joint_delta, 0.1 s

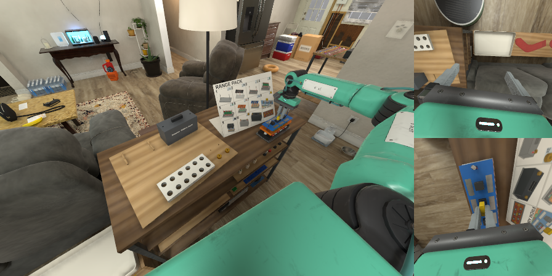R joints 106 81 -115 75 -85 83 -105, 514 -706 123, -1 0 -100, 99 14 -1, 11. L joints 151 69 -124 123 120 -100 50, 405 349 367, 0 0 -100, 0 100 0, 110. Torso joints 627. Base. Head -28 45. Camera 126 -39 600, 63 -33 -71, -46 -89 0

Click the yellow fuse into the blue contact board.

R501503500511485495510489 E501500
